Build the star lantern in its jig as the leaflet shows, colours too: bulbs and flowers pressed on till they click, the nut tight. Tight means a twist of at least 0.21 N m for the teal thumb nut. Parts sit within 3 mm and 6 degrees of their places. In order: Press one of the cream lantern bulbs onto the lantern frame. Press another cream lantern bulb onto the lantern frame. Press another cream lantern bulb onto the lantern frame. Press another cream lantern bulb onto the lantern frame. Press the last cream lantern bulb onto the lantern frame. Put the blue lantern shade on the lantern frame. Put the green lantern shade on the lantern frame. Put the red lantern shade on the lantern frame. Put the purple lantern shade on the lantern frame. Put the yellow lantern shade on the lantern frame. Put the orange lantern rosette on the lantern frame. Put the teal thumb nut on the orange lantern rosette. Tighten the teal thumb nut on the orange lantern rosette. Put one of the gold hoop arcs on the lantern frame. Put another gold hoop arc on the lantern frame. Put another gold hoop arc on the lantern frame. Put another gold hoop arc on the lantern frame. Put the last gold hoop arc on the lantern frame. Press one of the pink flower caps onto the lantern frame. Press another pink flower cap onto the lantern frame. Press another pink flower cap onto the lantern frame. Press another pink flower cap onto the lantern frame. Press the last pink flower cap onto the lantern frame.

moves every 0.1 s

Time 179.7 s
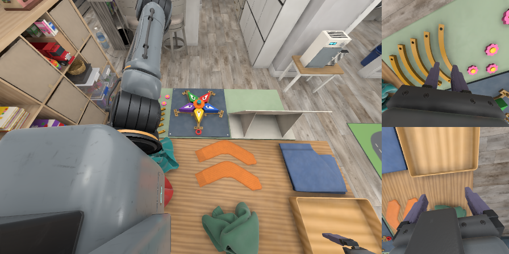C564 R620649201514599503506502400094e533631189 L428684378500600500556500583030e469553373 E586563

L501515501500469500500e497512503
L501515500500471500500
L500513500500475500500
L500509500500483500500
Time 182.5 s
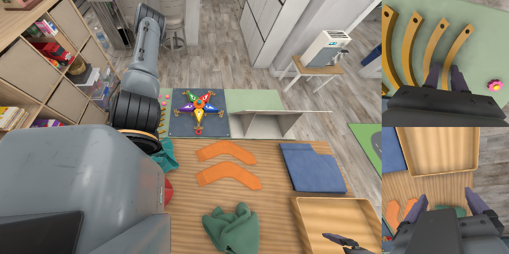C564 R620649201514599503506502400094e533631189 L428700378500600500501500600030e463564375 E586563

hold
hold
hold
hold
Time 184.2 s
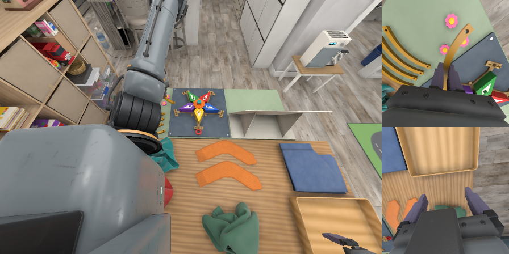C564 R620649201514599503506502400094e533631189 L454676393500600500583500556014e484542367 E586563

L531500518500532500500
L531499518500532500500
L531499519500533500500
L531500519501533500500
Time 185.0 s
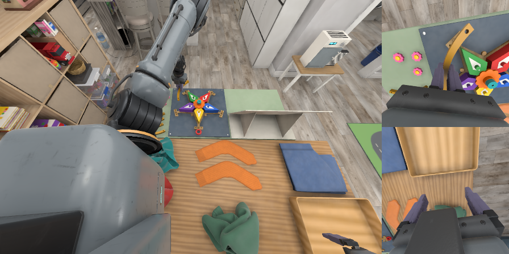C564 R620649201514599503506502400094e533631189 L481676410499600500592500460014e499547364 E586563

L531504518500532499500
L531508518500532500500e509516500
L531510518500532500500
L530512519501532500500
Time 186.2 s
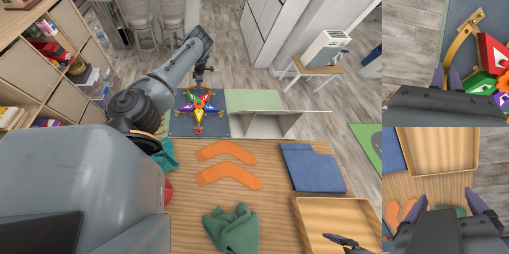C564 R620648201514599503506502400094e533631189 L513689429500600500499500400014e505575365 E586563

Le503507499
hold
hold
hold
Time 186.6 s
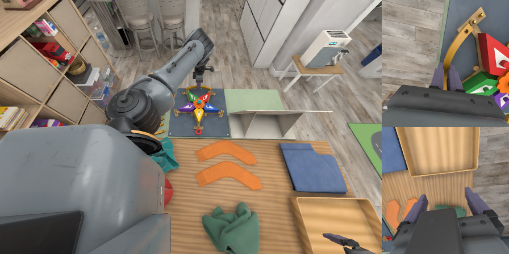C564 R620648201514599503506502400094e533631189 L513689429500600500499500400014e505576365 E586563

L501501500500501500500
L503502499500502500500
L503503499500502500500
L502504500
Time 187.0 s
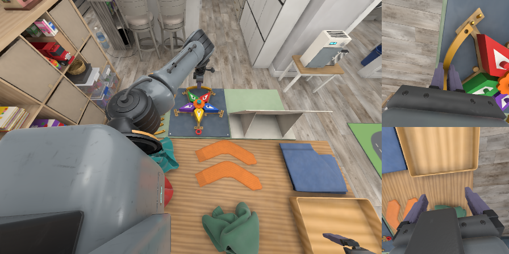C564 R620648201514599503506502400094e533631189 L514691429500600500497500400014e506577365 E586563

L500505501e499508499
L500506500e500510499
L501506499e500508500
L500506500e499507500
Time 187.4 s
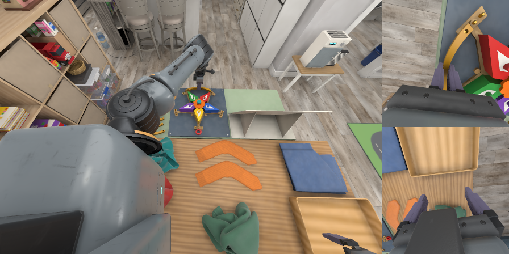C564 R620649201514599503506502400094e533631189 L514693428500600500497500400014e505581365 E586563

L500505501e498507500
L500505501e498507500
L500505500e499507500
L500500500
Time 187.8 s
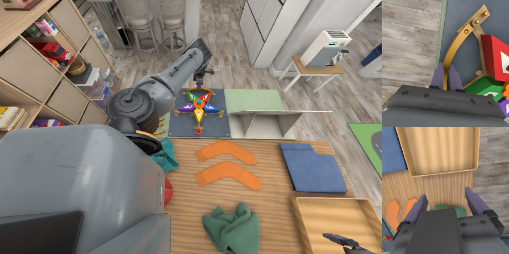C564 R620648201514599503506502400094e533631189 L514695429500600499497499400014e505584365 E586563

hold
hold
hold
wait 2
L501498500
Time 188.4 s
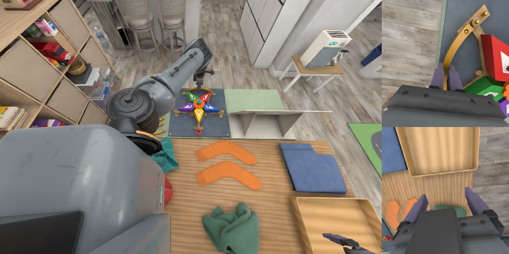C564 R620648201514599503506502400094e533631189 L514695429500600500497500400014e505584364 E586563

L501490500
L501483500
L500487501e505494498
hold
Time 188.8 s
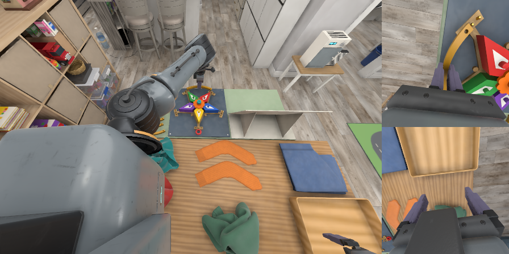C564 R620648201514599503506502400094e533631189 L515689429500600500497500400014e507580364 E586563

L499500499
hold
hold
L500502500
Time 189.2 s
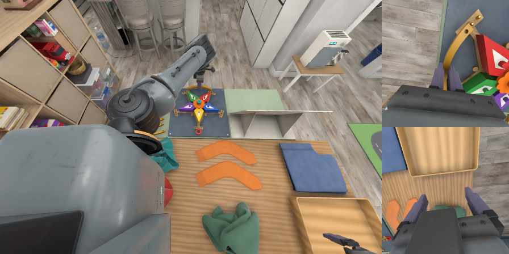C564 R620648201514599503506502400094e533631189 L514689429500600500497500400014e507580364 E586563

L500505500
L500506500
L500506500
L500506500e499509499
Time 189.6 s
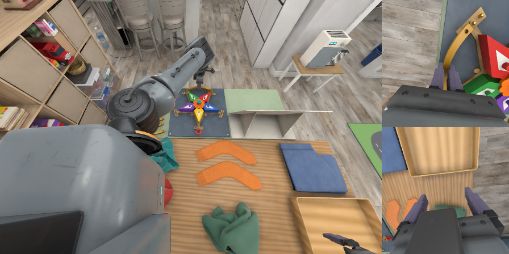C564 R620648201514599503506502400094e533631189 L514692429500600500497500400014e506582364 E586563

L500505500e499509499
L500505500e498507500
L500505500e498507500
L500506500
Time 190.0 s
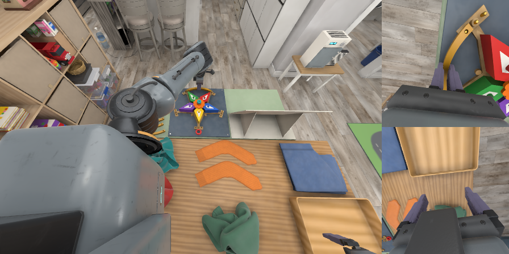C564 R620648201514599503506502400094e533631189 L514695429500600500497500400014e506586364 E586563

L500505500
L500500500
hold
hold
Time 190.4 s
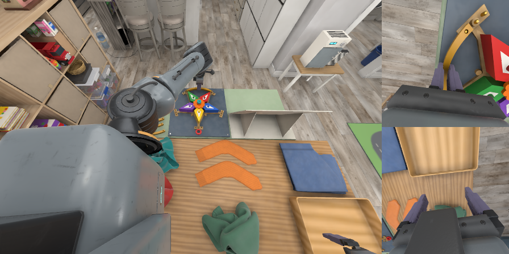C564 R620648201514599503506502400094e533631189 L514695429500600500497500400014e506587364 E586563

hold
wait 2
L501490500
L500482500
L500486500
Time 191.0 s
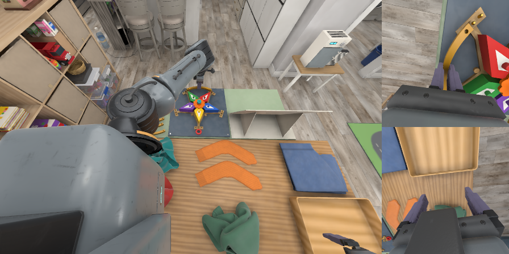C564 R620648201514599503506502400094e533631189 L514691429500600500497500400014e508583363 E586563

hold
hold
hold
hold
hold
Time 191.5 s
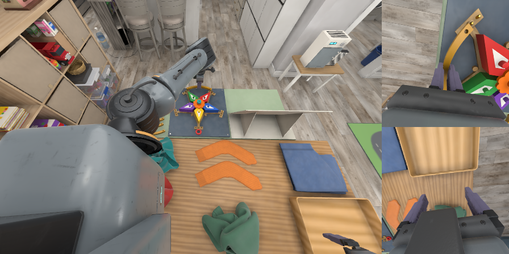C564 R620648201514599503506502400094e533631189 L514690428500600500497500400014e508583363 E586563

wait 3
L500502500
L500504500
L500505500
L500505500
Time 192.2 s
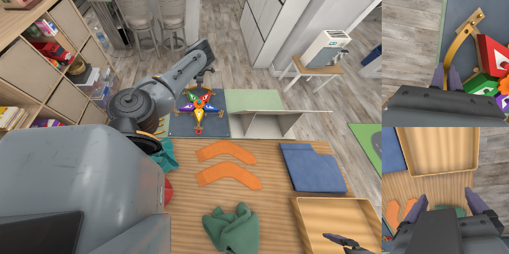C564 R620648201514599503506502400094e533631189 L514691428500600500497500400014e507584363 E586563

L500505500
L500505500
L500504500
hold
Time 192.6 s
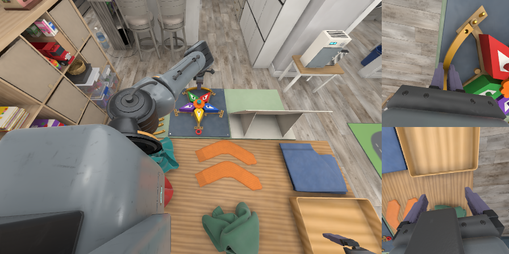C564 R620648201514599503506502400094e533631189 L514693428500600500497500400014e506585363 E586563

hold
hold
L500501500
L500503500
L500505500e498509500
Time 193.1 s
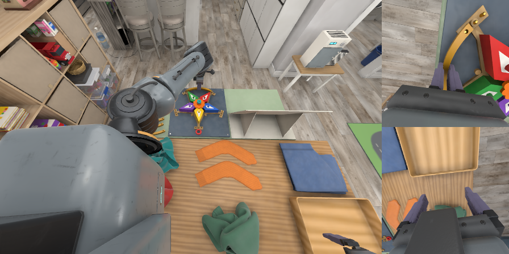C564 R620648201514599503506502400094e533631189 L514694428500600500497500400014e506586364 E586563

L500506500
L500505500
L500500500
hold
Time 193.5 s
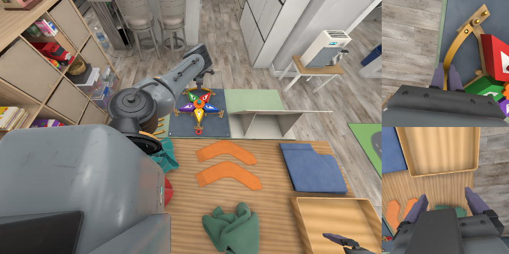C564 R620648201514599503506502400094e533631189 L514695428500600500497500400014e505588363 E586563

hold
hold
hold
hold
L500490500
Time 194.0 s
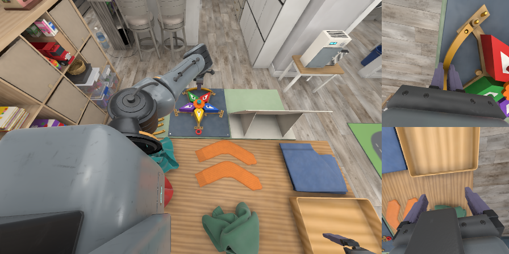C564 R620648201514599503506502400094e533631189 L514694428500600500497500400014e506588363 E586563

L500482500
L500486501
L500496500
L499500499
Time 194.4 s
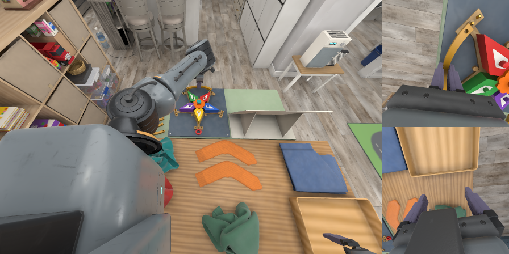C564 R620648201514599503506502400094e533631189 L514690429500600500497500400014e508584363 E586563

hold
hold
L501502500
L500505500
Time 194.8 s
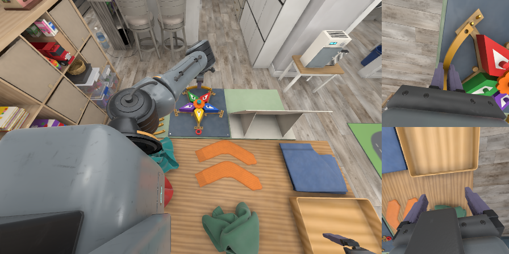C564 R620648201514599503506502400094e533631189 L514690428500600500497500400014e508584363 E586563

L499506500
L500506500
L501506500
L500504500
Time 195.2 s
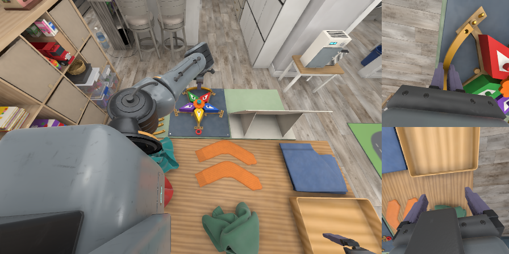C564 R620648201514599503506502400094e533631189 L514693428500600500497500400014e507586363 E586563

L500502500
hold
L500500500
hold
L500501500
L500503500
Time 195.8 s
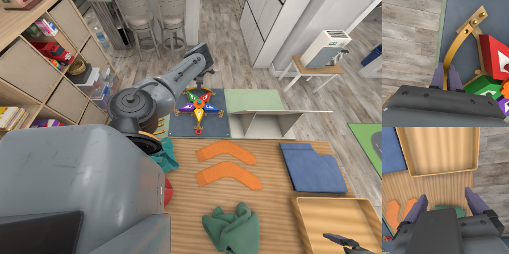C564 R620648201514599503506502400094e533631189 L514694428500600500497500400014e507587363 E586563

L500505500
L500505500
L500505500
hold
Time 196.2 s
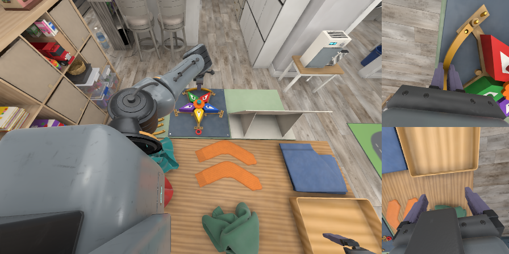C564 R620648201514599503506502400094e533631189 L514695428500600499497499400014e505588363 E586563

L500500500
hold
hold
hold
hold
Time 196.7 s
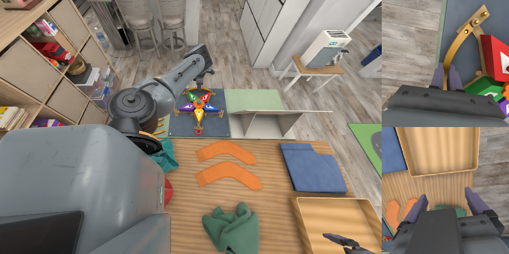C564 R620648201514599503506502400094e533631189 L514695428500600500497500400014e506588363 E586563

hold
L500491499
L500483500
L500486501
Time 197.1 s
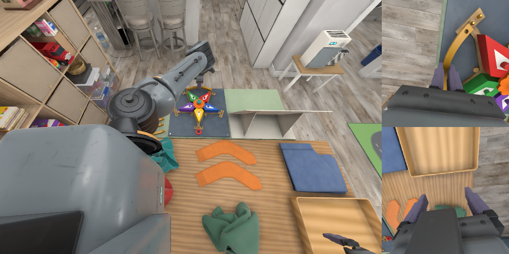C564 R620648201514599503506502400094e533631189 L514691428500600500497500400014e508585363 E586563

L500495500
hold
hold
L500504500
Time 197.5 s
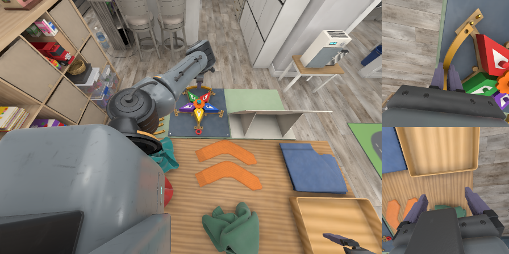C564 R620648201514599503506502400094e533631189 L514690428500600500497500400014e508584363 E586563

L500508500
L500509500
L501508501
L500507501
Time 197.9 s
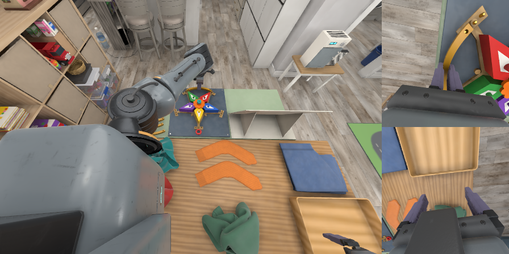C564 R620648201514599503506502400094e533631189 L514694429500600500497500400014e506587363 E586563

L500506500e497510500
hold
hold
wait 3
L500501500500500500516
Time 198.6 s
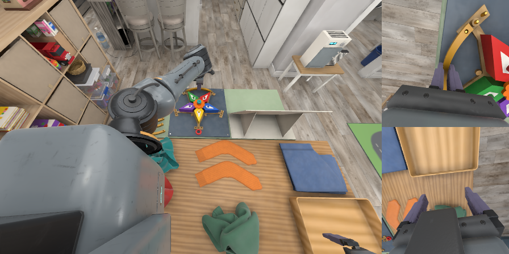C564 R620648201514599503506502400094e533631189 L514695429500600500497500400014e506590363 E586563

hold
hold
L500500500
L500498500
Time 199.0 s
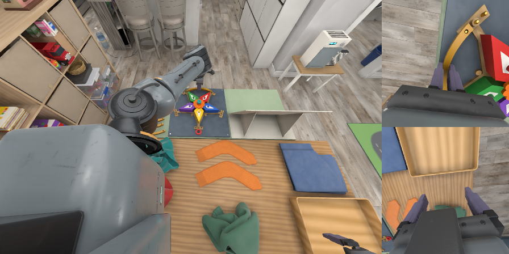C564 R620648201514599503506502400094e533631189 L514695429500600500497500400022e505590363 E586563

L500494499
L497486497
L492481494
L481483486
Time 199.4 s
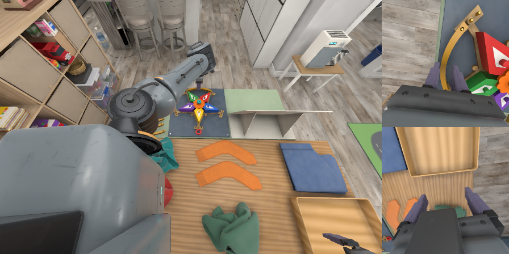C564 R620648201514599503506502400094e533631189 L513689427500600500497500400030e510585361 E586563

L469487478
L461493472
L457497470
L456500470
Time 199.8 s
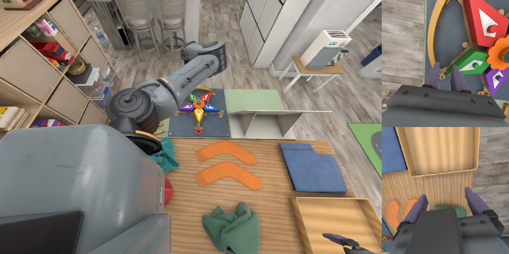C564 R620648201514599503506502400094e533631189 L499686418500600500497500400030e519581355 E586563

L456501470
L456500469
L456500469500499501500e499502501
L456501469e496504503
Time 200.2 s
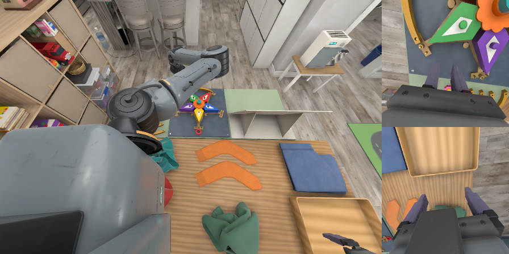C564 R620648201514599503506502400094e533631189 L480685404500600501497501400030e521583353 E586563

L456501469
L456503469
L456505469
L456506469499499500500
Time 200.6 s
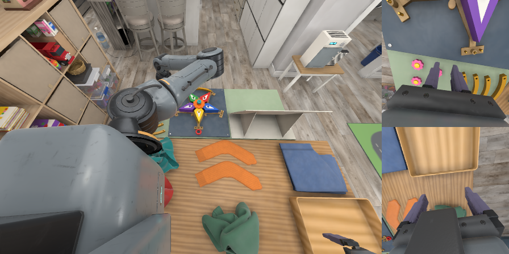C564 R620648201514599503506502400094e533631189 L461687390500600501498501400030e517587356 E586563

L456507469
L456507470
L457507470
L460507472
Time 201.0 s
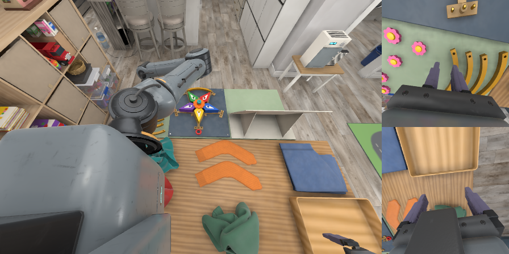C564 R620648201514599503506502400094e533631189 L441690377500600500498500400030e505591363 E586563

L465506476e467500516
L476503483e473491514
L488502491e483490509
L496501496e494496503
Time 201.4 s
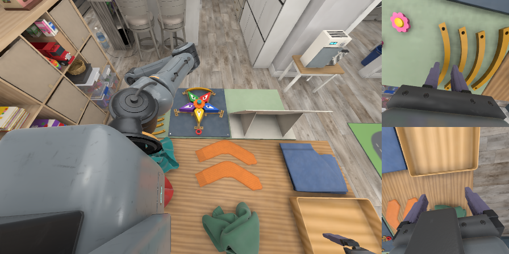C564 R620648201514599503506502400094e533631189 L428691368500600500499500400030e493589369 E586563

hold
hold
hold
L500506501
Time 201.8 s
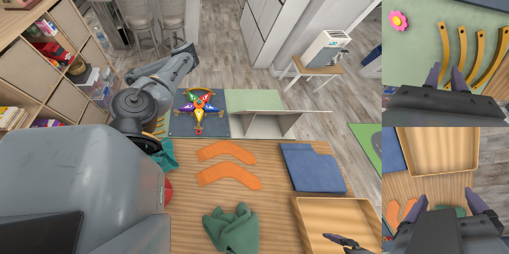C564 R620648201514599503506502400094e533631189 L428692367500600500499500400030e493589369 E586563

L501511501
L500514500
L500514500
L500512500
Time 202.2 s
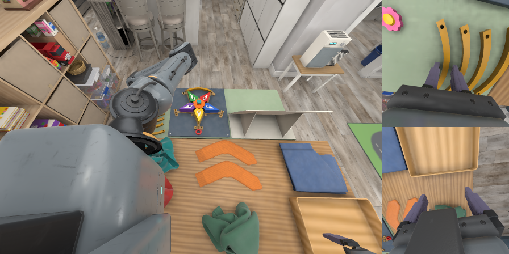C564 R620648201514599503506502400094e533631189 L428698367500600500499500400030e491590369 E586563

L500509500
hold
L500501500
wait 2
L500500500500500500470
hold
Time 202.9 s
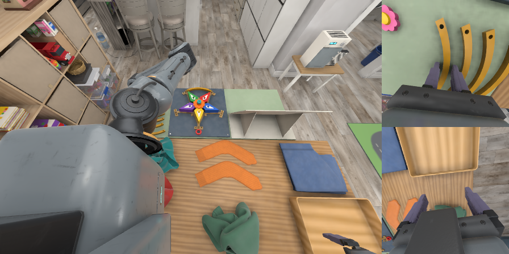C564 R620648201514599503506502400094e533631189 L428700367500600500499500400030e490590370 E586563

hold
hold
hold
hold
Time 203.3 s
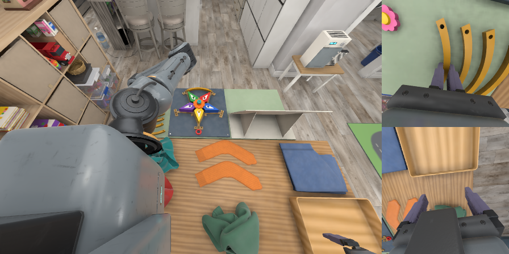C564 R620648201514599503506502400094e533631189 L428700367500600500499500400014e490590370 E586563

L500498500
L500494500
L502487500500499500500
L506478499
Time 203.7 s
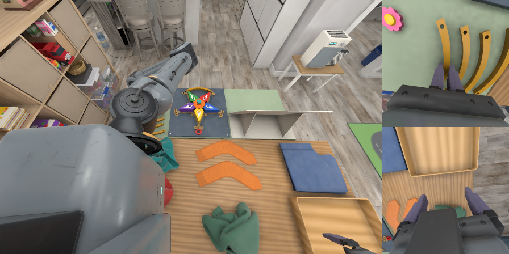C564 R620648201514599503506502400094e533631189 L429696367500600500500500400014e492590369 E586563

L517473497500498500500
L532471495500495499500
L543475493500493499500
L550482492500492500500
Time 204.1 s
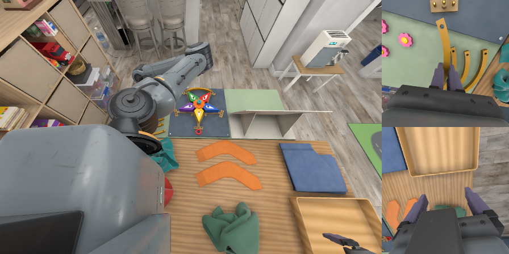C564 R620648201514599503506502400094e533631189 L443684365500600500507500400014e507586363 E586563

L552489492500492500500
L553496492500492500500
L552499492500491500500
L553500492500491500500
